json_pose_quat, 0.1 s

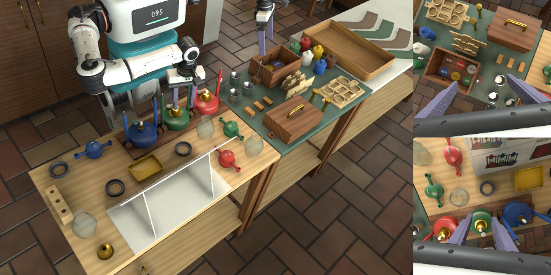R 400 -55 173, -5 2 -100, -36 -93 0, 51. L 345 443 229, 22 13 -97, 50 -87 0, 128. Base. Camera 1107 -633 1059, -45 47 -76, 63 77 10
{"right": {"position": [0.400, -0.055, 0.173], "rotation": [0.005, -0.982, 0.185, 0.027], "gripper": 0.051}, "left": {"position": [0.345, 0.443, 0.229], "rotation": [0.035, -0.958, -0.255, -0.126], "gripper": 0.128}, "base": [0.000, 0.000, 0.000]}

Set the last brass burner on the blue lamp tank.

{"right": {"position": [0.429, -0.097, 0.182], "rotation": [0.014, -0.954, 0.295, 0.044], "gripper": 0.054}}
